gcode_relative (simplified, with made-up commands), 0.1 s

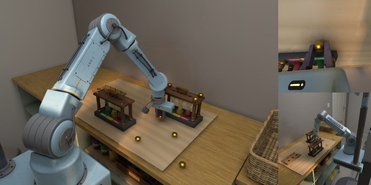R 585 -12 44, 11 3 -99, -18 98 1, 25. Base. Camera -135 -514 614, 67 59 -45, 65 -76 -1

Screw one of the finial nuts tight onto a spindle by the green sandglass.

G91 G1 X-5.8 Y13.8 Z14.6 A0.0 B-0.1 C2.9 S0.0
